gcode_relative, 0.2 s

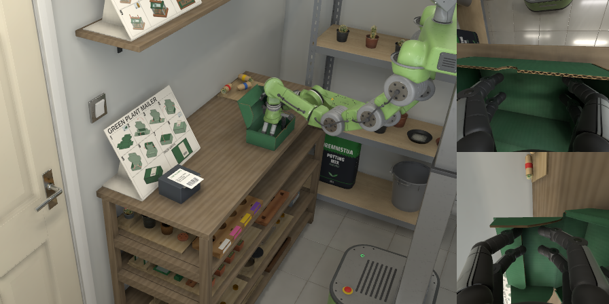R 690 -82 125, 94 -3 -35, -35 1 -94, 24, tips 18 -24 145, 18 16 144, -18 16 144, -18 -20 145. L 604 6 28, 1 -19 -98, 4 98 -19, 96, tips 18 56 147, 18 -56 147, -18 -56 147, -18 56 146. Base. Camera -120 1999 1306, 36 -76 -55, -90 -44 2

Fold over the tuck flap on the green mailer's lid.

T1 G91 G1 X3.5 Y0.5 Z-2.5 A-0.2 B2.1 C0.1 S60.8
T1 M100 (thumb) 0.0 -7.8 0.2
T1 M100 (index) 0.0 3.3 0.0
T1 M100 (middle) 0.0 3.4 0.0
T1 M100 (ring) 0.0 -3.5 -0.4
T2 G91 G1 X0.0 Y0.0 Z0.0 A0.0 B0.0 C0.0 S95.9
